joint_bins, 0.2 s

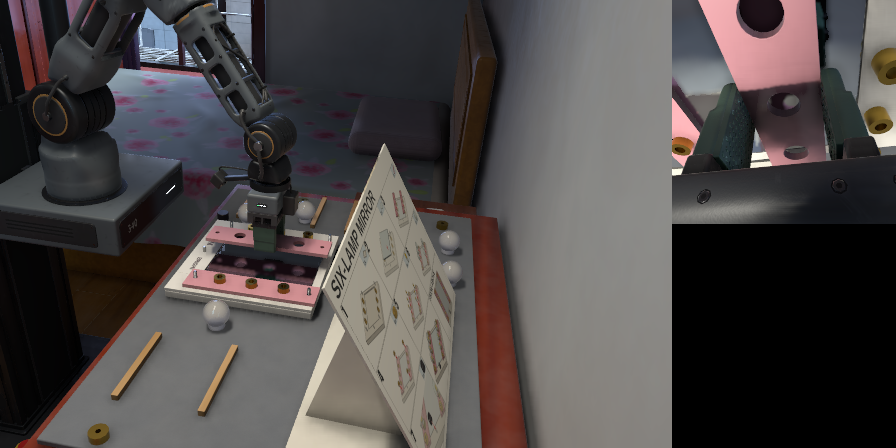R joints 10 27 116 0 37 -10, 459 -70 69, -1 0 -100, 0 100 0, 47. Torso joints 440. Base. Camera 716 -966 599, -13 87 -47, 98 18 6

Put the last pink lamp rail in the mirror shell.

125 127 129 128 128 131 102 128 128 128 128
